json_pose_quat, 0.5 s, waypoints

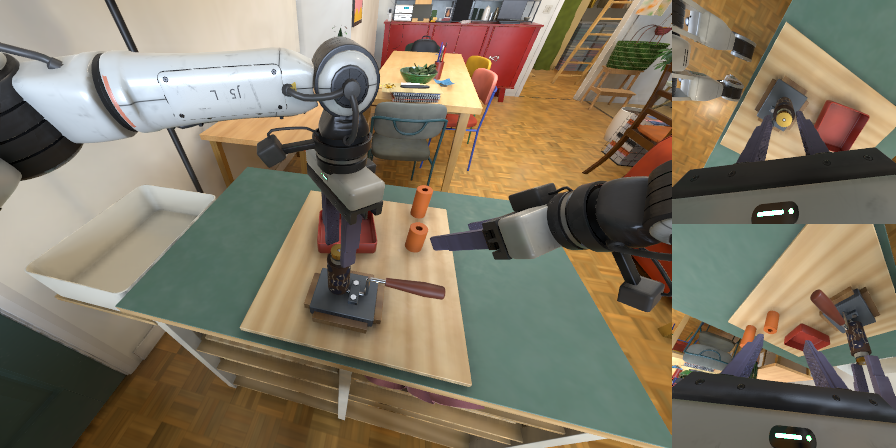R 456 -196 193, 58 27 -77, -43 90 -1, 75. L 428 11 182, 0 0 -100, 86 51 0, 45. Base. Camera 152 4 503, 72 3 -69, 5 -100 0
{"right": {"position": [0.456, -0.196, 0.193], "rotation": [0.334, -0.211, 0.916, 0.073], "gripper": 0.075}, "left": {"position": [0.428, 0.011, 0.182], "rotation": [0.002, -0.494, -0.870, 0.000], "gripper": 0.045}, "base": [0.000, 0.000, 0.000]}

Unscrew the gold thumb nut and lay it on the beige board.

{"left": {"position": [0.428, 0.011, 0.178], "rotation": [0.001, -0.505, -0.863, -0.001], "gripper": 0.017}}
